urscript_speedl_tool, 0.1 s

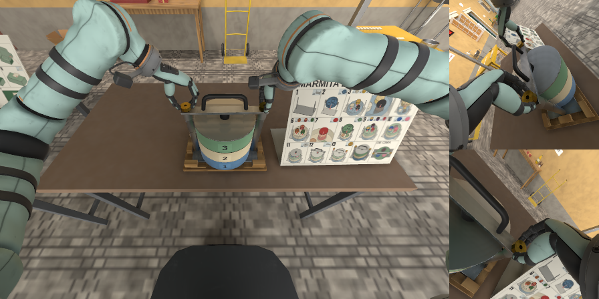R 113 274 345, 0 100 -1, -2 1 100, 23, tips 12 21 104, 18 57 105, 3 57 105. L -112 274 344, 0 100 -1, -95 -1 -32, 22, tips 13 -22 104, 18 -58 105, 3 -56 105. Base. Head 0 43. Camera 506, 0 82 57, 100 0 0

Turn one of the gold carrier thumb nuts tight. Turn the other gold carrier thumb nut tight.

speedl(in_tool([0.008, -0.009, 0.001, 0.01, -0.02, 1.50]), a=5) # right
rq_move(230) # right
set_thumb([0.000, 0.000, 0.000]) # right
set_index([0.000, 0.000, 0.000]) # right
set_middle([0.000, 0.000, 0.000]) # right
speedl(in_tool([0.000, 0.000, 0.000, -0.01, 0.00, 1.90]), a=5) # left
rq_move(231) # left
set_thumb([0.009, 0.013, 0.001]) # left
set_index([0.000, 0.000, 0.000]) # left
set_middle([0.000, 0.000, 0.000]) # left
set_base([0.000, 0.000, 0.00])
set_head([0.00, 0.00])
